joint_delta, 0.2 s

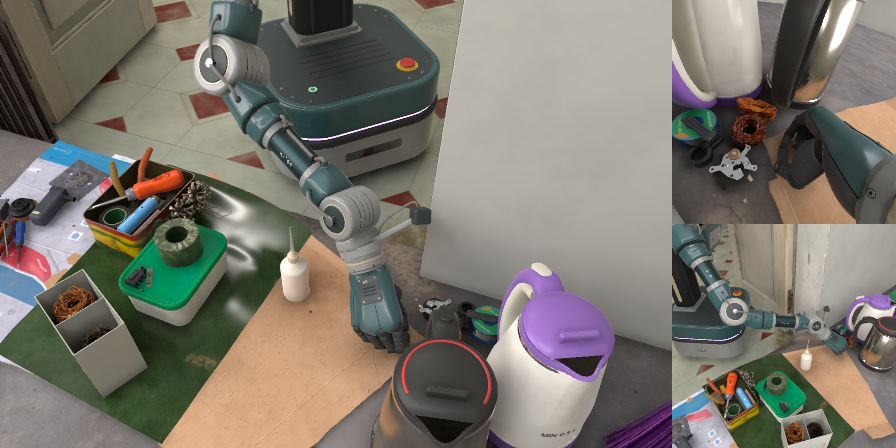R joints 32 24 -40 59 20 -34 63, 672 -177 7, 18 36 -92, 90 -43 1, 0, tips 18 35 107, 19 53 108, 6 43 74, -10 40 66, -21 39 60. Torso joints 164. Camera 1061 -455 785, -62 26 -74, 40 92 -1

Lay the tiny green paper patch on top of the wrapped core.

R500500500500500500500501t500504500i500498499m500500500l500500500
